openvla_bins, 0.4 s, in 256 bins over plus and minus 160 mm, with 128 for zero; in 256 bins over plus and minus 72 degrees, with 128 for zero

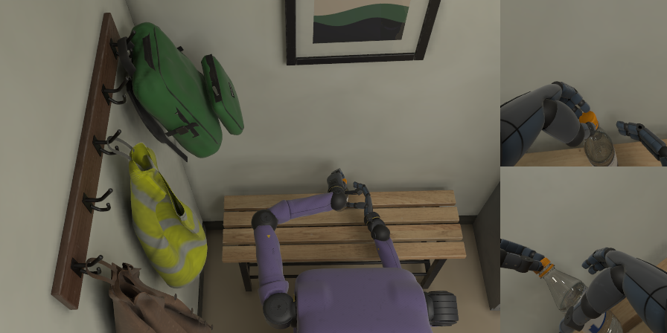R 412 117 2299, -83 -36 42, 52 -76 39, 83, tips 17 -11 104, 26 92 107, 7 92 107. L 368 64 2240, 39 20 90, 34 88 -34, 20, tips 19 -27 105, 26 -62 106, 7 -63 106. Camera 2216, -7 -50 -86

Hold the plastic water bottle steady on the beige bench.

108 123 147 127 124 121 255 128 128 128 128 128 128 128 128 128 125 128 129 131 152 168 15 127 128 129 128 128 128 128 128 128
